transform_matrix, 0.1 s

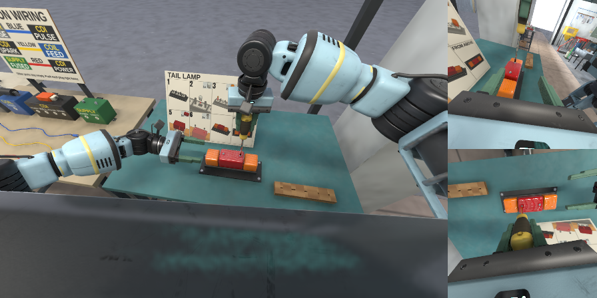R 444 -37 251, 0 2 -100, -5 100 2, 32. L 420 112 147, 0 -99 -16, -100 0 -1, 70. Base. Head 4 52. Camera 82 5 597, 62 4 -79, 6 -100 0
right matrix: -0.999 -0.049 0.005 0.444 -0.049 0.999 0.018 -0.037 -0.006 0.017 -1.000 0.251; gripper: 0.032
left matrix: -0.006 -1.000 -0.003 0.420 -0.157 0.004 -0.988 0.112 0.988 -0.005 -0.157 0.147; gripper: 0.070
base: 0.000 0.000 0.000
head: 0.063 0.907

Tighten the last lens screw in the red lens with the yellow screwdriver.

right matrix: -0.901 0.434 0.003 0.444 0.434 0.901 0.015 -0.039 0.004 0.015 -1.000 0.248; gripper: 0.023
left matrix: -0.006 -1.000 -0.003 0.420 -0.157 0.004 -0.988 0.113 0.988 -0.006 -0.157 0.147
